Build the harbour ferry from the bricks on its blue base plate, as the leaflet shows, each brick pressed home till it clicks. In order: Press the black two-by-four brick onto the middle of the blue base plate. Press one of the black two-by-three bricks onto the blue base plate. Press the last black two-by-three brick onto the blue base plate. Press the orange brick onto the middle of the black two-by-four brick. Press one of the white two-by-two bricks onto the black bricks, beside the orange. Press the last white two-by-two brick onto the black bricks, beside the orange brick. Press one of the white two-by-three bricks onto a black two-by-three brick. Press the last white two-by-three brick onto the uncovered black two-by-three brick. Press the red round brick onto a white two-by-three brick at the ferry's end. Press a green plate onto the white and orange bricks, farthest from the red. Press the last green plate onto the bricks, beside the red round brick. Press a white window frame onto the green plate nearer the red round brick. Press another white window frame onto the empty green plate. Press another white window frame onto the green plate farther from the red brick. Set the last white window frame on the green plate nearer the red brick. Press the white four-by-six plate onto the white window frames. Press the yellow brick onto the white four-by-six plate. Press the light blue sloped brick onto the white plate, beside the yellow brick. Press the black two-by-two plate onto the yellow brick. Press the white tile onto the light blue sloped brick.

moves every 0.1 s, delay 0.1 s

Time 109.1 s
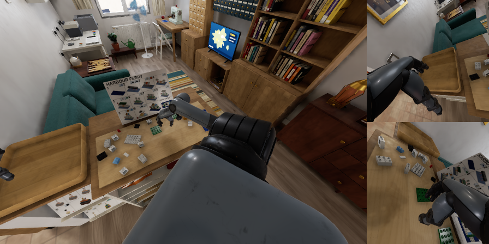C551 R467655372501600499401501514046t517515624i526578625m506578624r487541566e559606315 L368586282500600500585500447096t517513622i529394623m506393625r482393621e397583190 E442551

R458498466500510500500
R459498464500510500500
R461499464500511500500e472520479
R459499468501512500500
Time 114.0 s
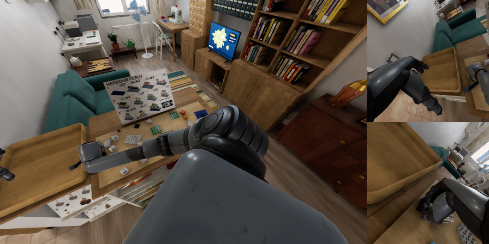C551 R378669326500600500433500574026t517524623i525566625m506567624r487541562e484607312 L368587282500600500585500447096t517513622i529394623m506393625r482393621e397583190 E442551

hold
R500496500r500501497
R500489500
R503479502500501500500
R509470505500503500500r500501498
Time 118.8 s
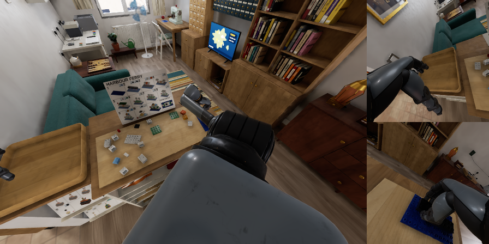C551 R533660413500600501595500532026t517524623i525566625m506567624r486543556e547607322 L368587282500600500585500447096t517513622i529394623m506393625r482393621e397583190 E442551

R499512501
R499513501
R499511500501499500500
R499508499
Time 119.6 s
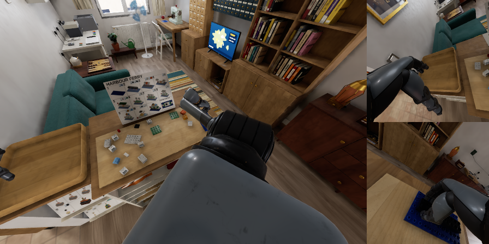C551 R532666414500600501595499533026t517524623i525566625m506567624r486543556e545608322 L368587282500600500585500447096t517513622i529394623m506393625r482393621e397583190 E442551

R502501498
R502501500t503518495
R502501502
R501501502
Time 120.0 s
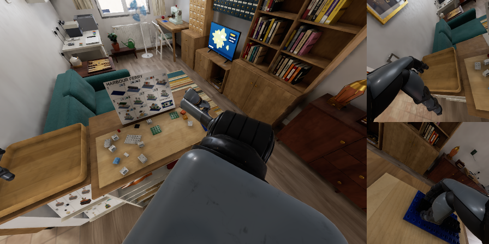C551 R532666413500600501595499533026t517524623i525566625m506567624r486543556e546609322 L368587282500600500585500447096t517513622i529394623m506393625r482393621e397583190 E442551

R499501502
hold
R499500500
R500500499
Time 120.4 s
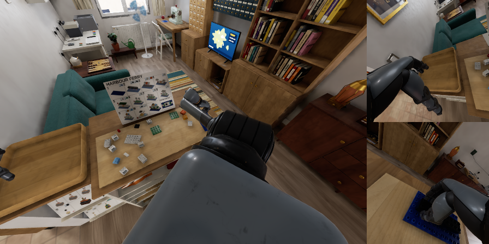C551 R532666413500600501595499533026t517524623i525566625m506567624r486543556e545608322 L368587282500600500585500447096t517513622i529394623m506393625r482393621e397583190 E442551

hold
hold
hold
hold
R500503500t503528491i499485495m500488495
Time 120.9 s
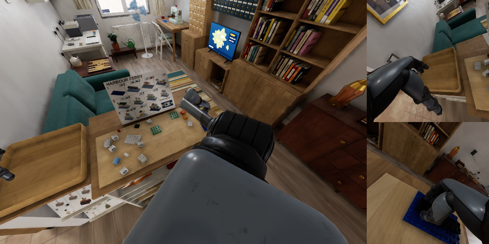C551 R532666413500600501595499533026t517523623i525566625m506567624r486543556e546609322 L368587282500600500585500447096t517513622i529394623m506393625r482393621e397583190 E442551

R500505500t504535487i498481494m500485494
R500508500t505536487
R500511500m500484494
R500513500499500501500i498480493
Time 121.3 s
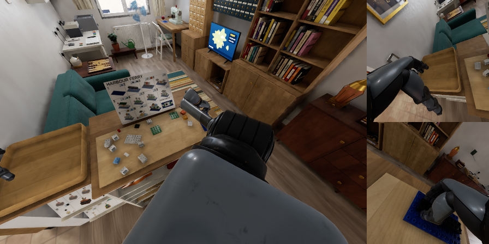C551 R533667414500600501595499533025t517524623i525566625m506567624r486543556e545609323 L368587282500600500585500447096t517513622i529394623m506393625r482393621e397583191 E442551

R500513500
R500513500
Rt504535486i498481493m500484493
hold
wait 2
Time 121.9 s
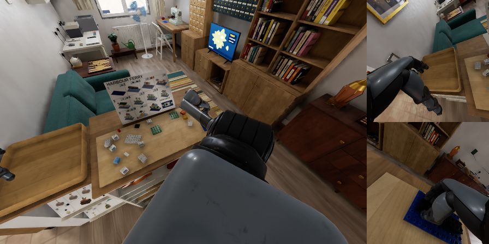C550 R533668414500600502595500533025t517524623i525565624m506566624r486543556e545609323 L368587282500600500585500447096t517513622i529394623m506393625r482393621e397583191 E442551

R500507500
R500502500t503527492i499486496m500488496
R500501500t501509498i500495499m500496499
Rt500499500i500501500m500500499
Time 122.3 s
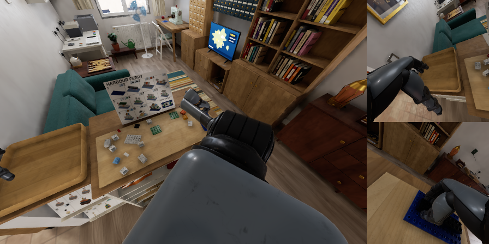C551 R532667413500600501595500532025t517524623i525566625m506566624r486543556e545609322 L368587282500600500585500447096t517513622i529394623m506393625r482393621e397583190 E442551

Rt500499500i500501500m500501500
Rt500499500i500502500m500502500
Rt500498500i500502500m500502500
R500501500t500495500i501506500m500506500r500499502
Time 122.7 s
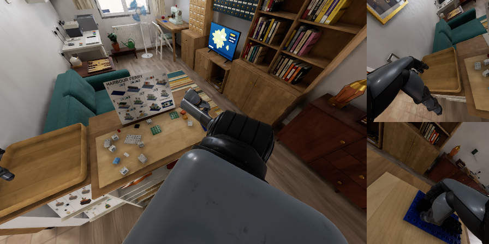C551 R532667413500600501595500533030t517521623i525568625m506569624r486543556e545609322 L368586282500600500585500447096t517513622i529394623m506393625r482393621e397583190 E442551

Rt500493500i501511500m500509500r500499505
Rt500495500i501512499m500507500r500499505
Rt500498500i501510499r500499505
Ri500502500r500499505
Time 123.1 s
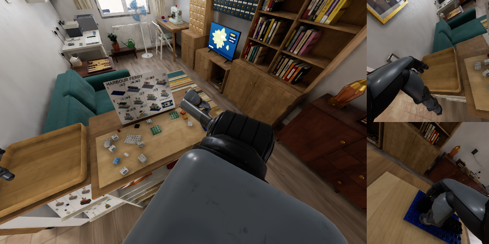C551 R532668413500600500595500533045t517516623i526579624m506577624r487541561e545609322 L368587282500600500585500447096t517513622i529394623m506393625r482393621e397583190 E442551

Ri500498501m500500501r500499505
hold
Ri500496500
hold
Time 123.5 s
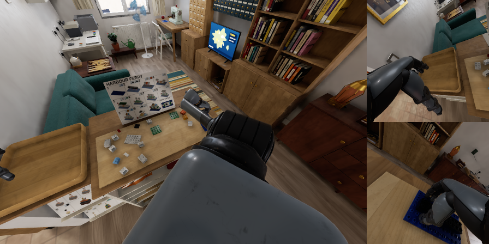C551 R532668413500600501595500533046t517516623i526579625m506577625r487540566e545609322 L368587282500600500585500447096t517513622i529394623m506393625r482393621e397583190 E442551

R500499500
R500492500i500501500
R499484500i500501500
R494476500500497500500
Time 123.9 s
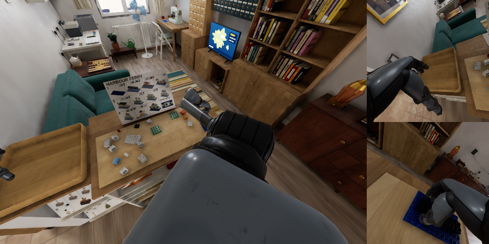C551 R532666413499600501595500533045t517516623i526577625m506577625r487540566e545609321 L368587282500600500585500447096t517513622i529394623m506393625r482393621e397583190 E442551

R486474501500493500500i500501500m500501499e507495503
R477483502500488500500
R470494503500484500500m500501500
R465500503500483500500
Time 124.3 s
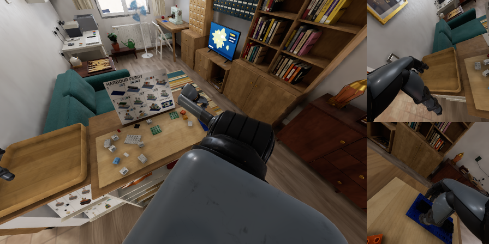C551 R525657414499600501589500545046t517516623i526578625m506578624r487540566e547607323 L368586282500600500585500447096t517513622i529394623m506393625r482393621e397583190 E442551

R465501504500483500500
R465502504500482500500
R466503503500482500500
R467504502500483500500
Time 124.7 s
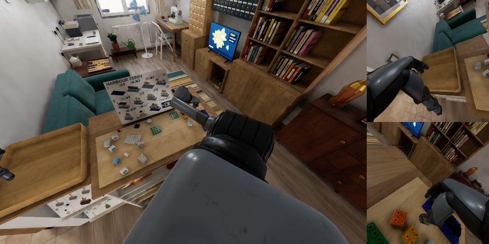C551 R510658415500600500575500566046t517516623i526578625m506578625r487540566e545607324 L368587282500600500585500447096t517513622i529394623m506393625r482393621e397583190 E442551

R469503502500485500500
R475503502500488501500
R482502502500491501500
R491501501500495500500
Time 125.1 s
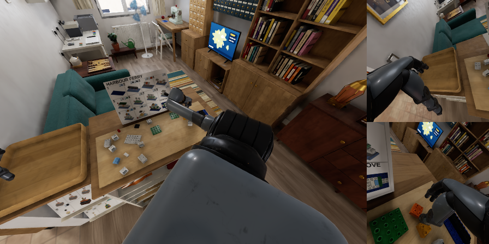C551 R498659416500600500560500580046t517516623i526578625m506578625r487540566e542607326 L368587282500600500585500447096t517513622i529394623m506393625r482393621e397583190 E442551

R497500500500498500500
hold
hold
hold
hold
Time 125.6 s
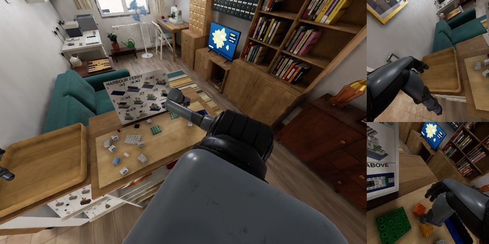C551 R496660416500600500557500582046t517516623i526578625m506578625r487540566e541607326 L368587282500600500585500447096t517513622i529394623m506393625r482393621e397583190 E442551

hold
R500509500500501500500
R500517499500502500500e497501500
R499519499
R500516501
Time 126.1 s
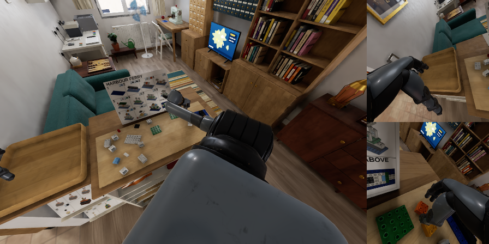C551 R496664416500600500558500581046t517516623i526578625m506578625r487540566e540607326 L368587282500600500585500447096t517513622i529394623m506393625r482393621e397583190 E442551

R499513500
R500508500
R500504500
hold
